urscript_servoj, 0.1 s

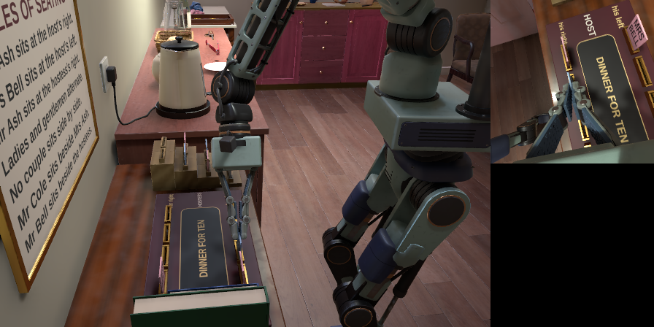R joints -38 48 -17 111 -104 -40 -139, 425 316 -11, -7 47 -88, 99 15 1, 2. Torso joints 408. Base. Camera 400 979 483, 2 -89 -46, -100 -3 1
servoj([-0.6591, 0.8395, -0.2906, 1.9302, -1.8132, -0.7010, -2.4345])
rq_move(251)
set_torso([0.408])
set_base([0.000, 0.000, 0.0000])

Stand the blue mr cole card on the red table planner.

servoj([-0.6499, 0.8473, -0.2828, 1.9302, -1.7988, -0.6998, -2.4535])
rq_move(219)
